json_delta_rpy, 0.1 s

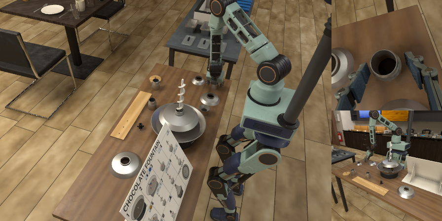R 292 -343 747, 0 -57 -82, -100 -1 1, 68. Base. Camera 166 1033 1777, 22 -69 -69, -94 -34 4

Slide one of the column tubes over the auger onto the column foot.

{"arm": {"position": {"x": 0.1, "y": -0.5, "z": -0.7}}}
